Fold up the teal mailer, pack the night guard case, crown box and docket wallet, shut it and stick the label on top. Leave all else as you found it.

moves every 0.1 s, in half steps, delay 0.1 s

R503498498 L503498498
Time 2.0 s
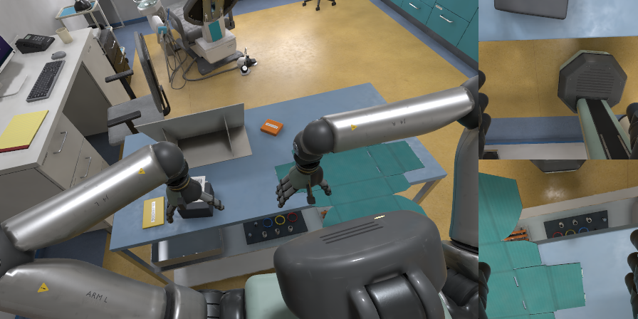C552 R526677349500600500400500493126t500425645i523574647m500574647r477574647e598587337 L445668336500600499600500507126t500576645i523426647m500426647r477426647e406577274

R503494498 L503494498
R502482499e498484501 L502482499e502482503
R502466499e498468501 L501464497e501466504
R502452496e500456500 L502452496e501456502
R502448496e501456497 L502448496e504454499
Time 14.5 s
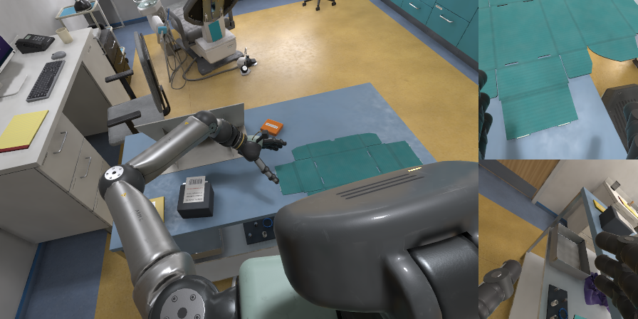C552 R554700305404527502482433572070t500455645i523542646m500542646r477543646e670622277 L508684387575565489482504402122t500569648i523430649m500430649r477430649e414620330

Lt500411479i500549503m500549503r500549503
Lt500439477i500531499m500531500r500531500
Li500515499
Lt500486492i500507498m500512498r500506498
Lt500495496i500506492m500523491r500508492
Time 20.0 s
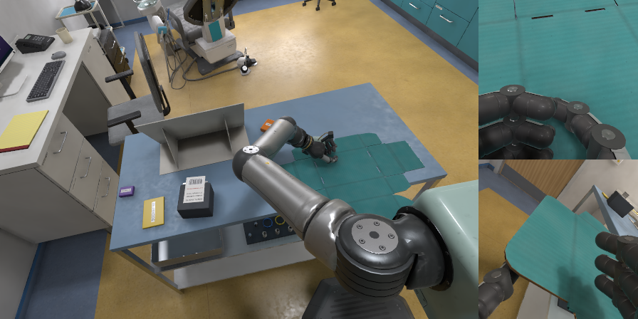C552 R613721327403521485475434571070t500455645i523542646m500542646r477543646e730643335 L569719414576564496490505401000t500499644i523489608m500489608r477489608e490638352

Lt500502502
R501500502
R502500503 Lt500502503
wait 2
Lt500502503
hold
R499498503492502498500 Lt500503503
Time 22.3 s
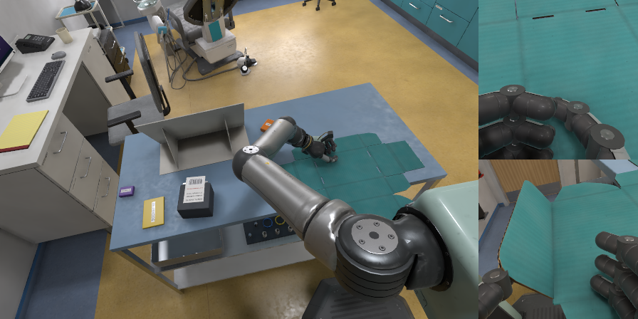C552 R614713336408535485489512599071t500454645i523542646m500542646r477538646e735634331 L569719414576564496490506401000t500499645i523489608m500489608r477489608e490638352

R494500545490506490500r500509501
R494502541r500510501 Lt500506504
R494504533501500497500t500505500r500510501
R495504521502500499500r500511500 Lt500509505
Rt500506500r500512500 Lt500510505
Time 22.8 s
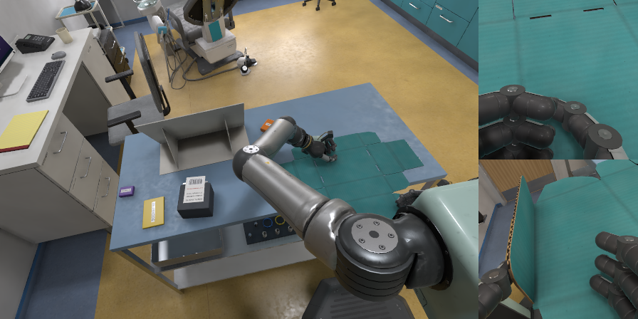C552 R613712345410541485494522597072t500453645i523542646m500542646r477538646e734634334 L569719414576565497491506401000t500496643i523489608m500489608r477489608e490638352

R498502508r500513500
Rt500507500 Lt500511506
Rr500512500 Lt500512506
Rt500507500r500512500
Rr500512500 Lt500513506
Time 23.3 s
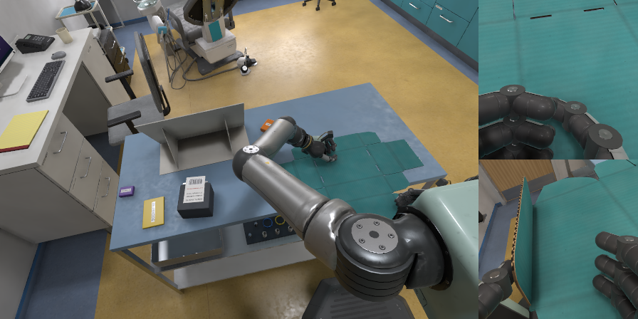C552 R613712346410541485494521598071t500454645i523542646m500542646r477541646e733634335 L569719414576565497491506401000t500497644i523489608m500489608r477489608e490638352

Rt500507499r500512500 Lt500514506
Rr500512500
R499504506502500499500t500506499i500501500m500501500r500513500 Lt500514506
R500500490512496504500t500502500i500504500m500504500r500515500 Lt500514507
R502494472526490506500t500501500 Lt500515507
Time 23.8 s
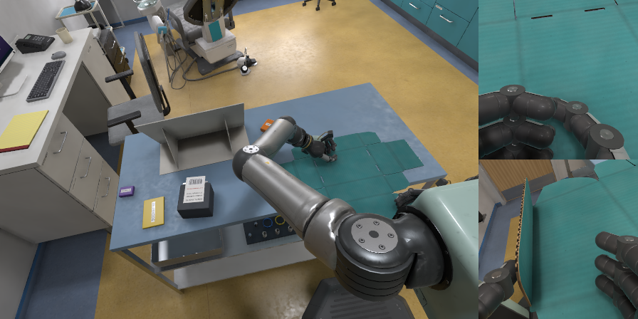C552 R613712346410541485494521598069t500456645i523543646m500543646r477544647e733634335 L569719415576565497491506401000t500498644i523489608m500489608r477489608e490638352

R503490459533486509500r500504499
R504492456534486511500t500500501i500501500m500501500r500493500
R503496459532486512500t500499500r500490500
R502502464532486512500
R502506472532486515500t500498500 Lt500515506
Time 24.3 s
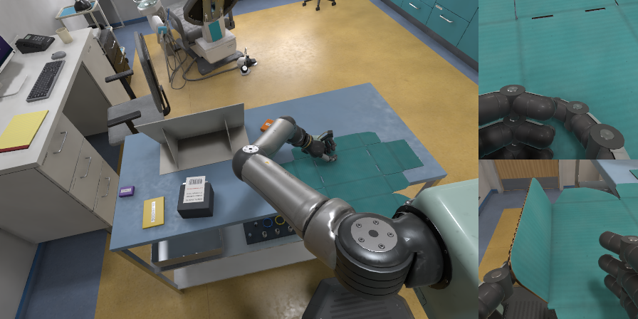C552 R614711337408538487483495599073t500456645i523546646m500546646r477553646e736633330 L569719415576565497491506401000t500499644i523489608m500489608r477489608e490638352

R502512474532488515500t500497500r500498500e495510506
R501514477532488515500
R503514479532488515500
R502508484521492510500
hold
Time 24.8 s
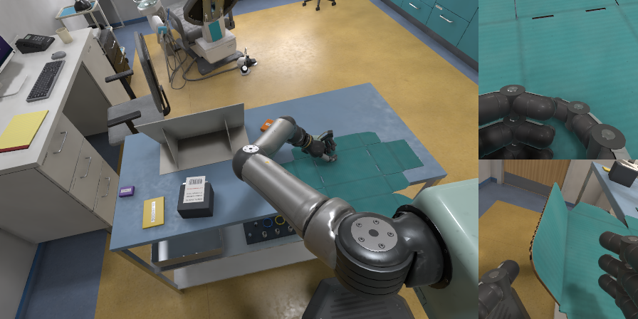C552 R614714330405529486474460588076t500453645i523546646m500546646r477547647e735635330 L569719415576565497491506401000t500499644i523489608m500489608r477489608e490637352

R499500498
Lt500515507
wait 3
R497498499
hold
hold
R499510503514496507500i500499500m500499500r500499500
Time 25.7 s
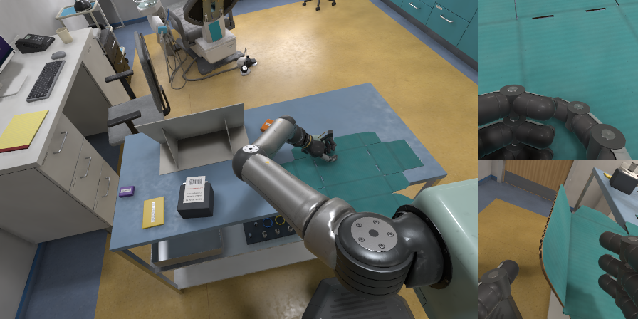C552 R614714329405528485474456586076t500453645i523546646m500546646r477547647e735636330 L569719415576565497491506401000t500499644i523489608m500489608r477489608e490638352

R502520506529492514500t500504500i500495500m500495500r500495500
R503522505533492516500t500507500i500492500m500492500r500492500
R503522508532492515500t500511500i500489500m500489500r500489500
R502520511533492514500t500511500i500488500m500488500r500489500
R502518513535492512500t500511500i500488500m500488500r500488500
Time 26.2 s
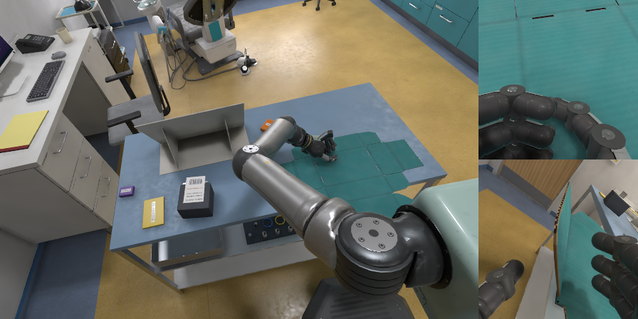C552 R615719331403520485475433570061t500460645i523537646m500537646r477538647e732640333 L569719415576565497491506401000t500499644i523489608m500489608r477489608e490638352

R501514519537494511500t500512500i500488500m500488500r500488500
R500512522536494510500t500508500i500498500m500498500r500493500
R500510522534494508500t500509498i500496499m500496499r500496499e488508518
R499508523534494508500t500501500i500499500m500499500r500499500e489504520
R500506524537494509500t500503500i500495500m500495500r500497500
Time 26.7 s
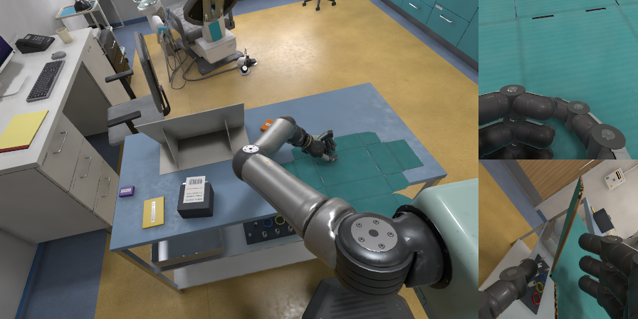C552 R616722336402515485480411541037t500472645i523527646m500527646r477526646e729644336 L569719415576565497491506401000t500499644i523489608m500489608r477489608e490638352

R499504523536494507500t500508498i500497499m500497499r500496499
R499502523536494507500t500522492i500490497m500490497r500489497 Lt500515507
R496498519536494507500t500501500i500499500m500499500r500499500
R496498519538496506500t500506499i500496500m500496500r500497500
R497498521538496506500t500491504i500503502m500503502r500504502
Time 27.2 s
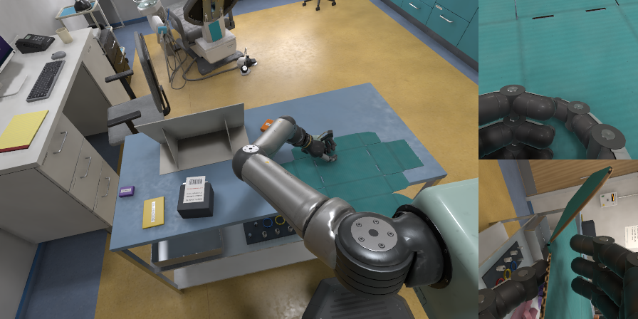C552 R615723342402514484485401507020t500483642i523520645m500520645r477520645e727645339 L569719415576565497491506401000t500499644i523489608m500489608r477489608e490637352

R497496521538494506500
R497496521535494505500
R498494518535496505500t500496501
R497488517531496506500e496490512
R498476511521496503500
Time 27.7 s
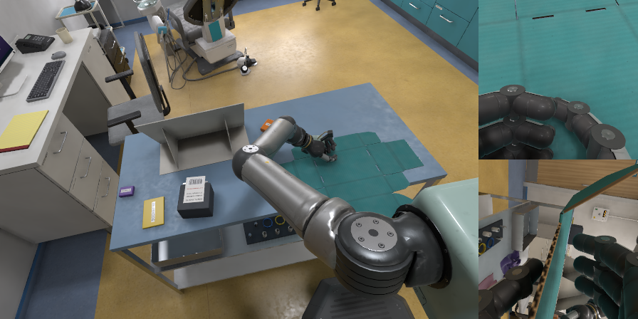C552 R615722348402514485490404472029t500476645i523522646m500522646r477523647e727644341 L569719415576565497491506401000t500499644i523489608m500489608r477489608e490637352

R498464508513498501500
R497450507503500501500
R497440509493502500500
R495434518484502498500
R494430526476502497500
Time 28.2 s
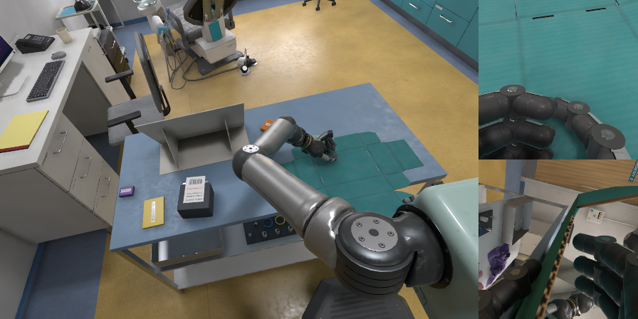C552 R615711350402514485491406467030t500475645i523522646m500522646r477523647e730637340 L569719415576565497491506401000t500499644i523489608m500489608r477489608e490637352

R493432536471504496500
R490434543468506495500
R489442548468504495500
R489444556467504494500t500501499
R488452561468506495500t500502499
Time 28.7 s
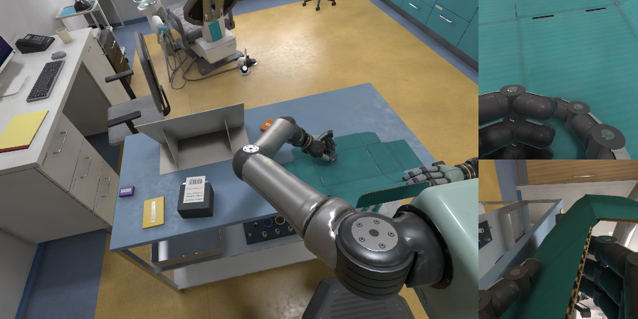C552 R613692361402514484486401497031t500474645i523523647m500522646r477523647e733630336 L569719415576565497491506401000t500499644i523489608m500489608r477489608e490637352

R487460567471506496500
R487466574471504496500e485496532
R487474577472506495500e480496538
R485484581471506493500t500503500i500496500
R485494581469506494500i500497499r500499500
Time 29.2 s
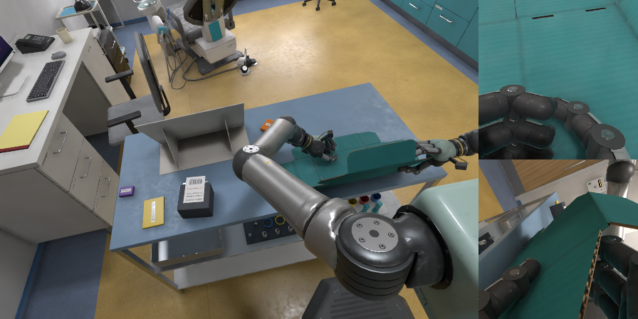C552 R610682379402514484482405528031t500474645i523528647m500522646r477523647e731628342 L569719415576565497491506401000t500499644i523489608m500489608r477489608e490637352

R485504581469506494500t500506498i500494498m500497499r500497499
R485512578468508493500t500510497i500490498m500495499r500495499
R487518569468508493500i500486497m500494498r500494498 Lt500516508
R488520561473506492500t500510497i500484497
R491518540484504494500t500508497i500487498
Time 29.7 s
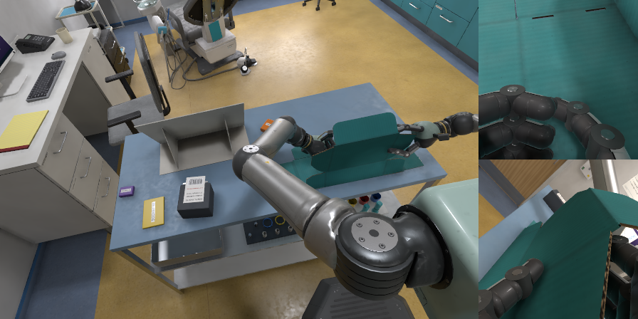C552 R607682398402513484480421558023t500477644i523532647m500518645r477518645e724631352 L569719415576565497491506401000t500499644i523489608m500489608r477489608e490637352

R494514519495502496500t500506498i500488498m500500501r500500501 Lt500517507
R497510507t500504499m500501501r500501501
Rt500503499i500489499m500502501r500502501
Rr500502500
Rt500502499i500490499m500502500r500502500
R497508499502500499500t500501499i500492499
R500504490488502496500t500501500i500497500m500499500r500499500
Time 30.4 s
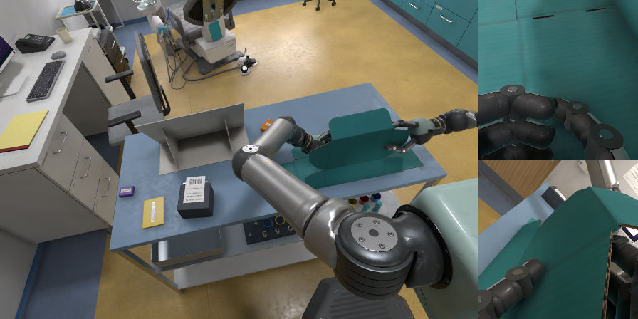C552 R607683402402514484480425563024t500477644i523533647m500518646r477519646e721633355 L569719415576565497491506401000t500499645i523489608m500489608r477489608e489637352

R503502476474504494500t500500501i500501500m500499500r500499500e510492490
R512500465467506494500t500499500m500499500 Lt500517506
R525498461467506494500i500501500m500501500r500501500
R545500462478504496500t500498500i500502500m500502500r500502500 Lt500517506
R561498466492500498500i500501500
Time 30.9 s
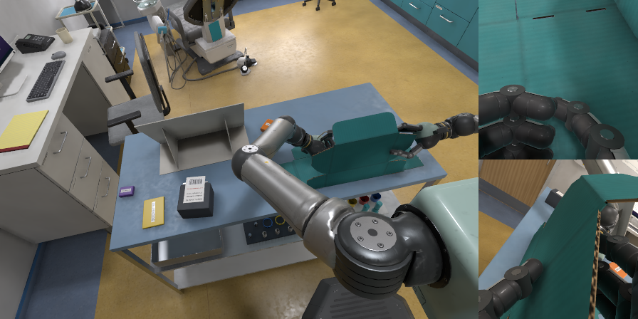C552 R610683395402514485480444580025t500476645i523534647m500518646r477518646e725631350 L569719415576564497491506401000t500500645i523489608m500489608r477489608e489637352

R576500473502498499500t500499500i500499500
R581502481510498500500i500498500
R567504495517496500500i500497500
R545504513521494495500i500497500
R509506538527492489500i500497500 Lt500516507
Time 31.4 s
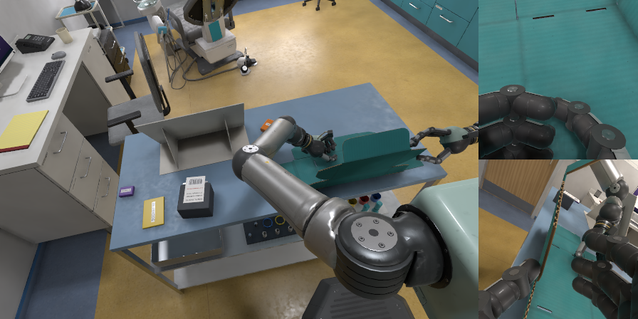C552 R629683389402515485479441578029t500474645i523533647m500520646r477520646e733626338 L569719415576565497491506401000t500500644i523489608m500489608r477489608e489637352

R477510559530490484500i500496500m500503501r500503501
R464510568531490481500t500499500i500496500m500505501r500505501e461488568
R462510565533492480500i500496499
R457512551534490482500i500497499
R449516532532488483500m500502500r500502500 L499520488
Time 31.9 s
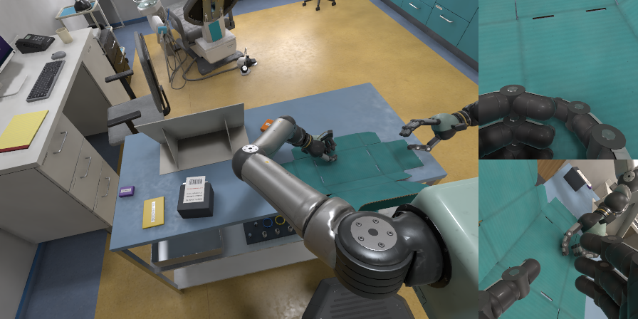C552 R625686404407533484464426557033t500474645i523528647m500524646r477524646e726624350 L569719415576565497491506401000t500500644i523489608m500489608r477489608e489637352

R439520510532488483500 L499510488
R428524491531484486500i500499500 L499498488t500515507
R424526477531482486500 L498478494
R419526470531484486500e456492545 L497460499
R419526466531484486500e449490549 L500442500t500497499
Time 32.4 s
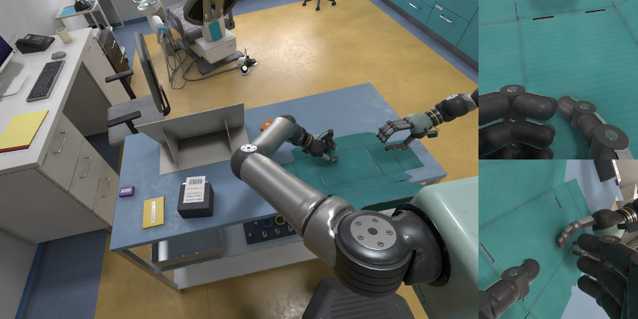C552 R608693406415550484447420527035t500473645i523526646m500525647r477525647e716622362 L569717414575565496491504401004t500510650i523489608m500489608r477489608e488636352

R419528466531482486500 L499440496504504502500t500490496
R424530467529482485500 L498456504511512505500t500488495
R429534471525484488500 L497472514516522509500t500490496
R450542481519490492500 L499486520520526511500t500494497
R472550488511494495500 L500490522521528513500
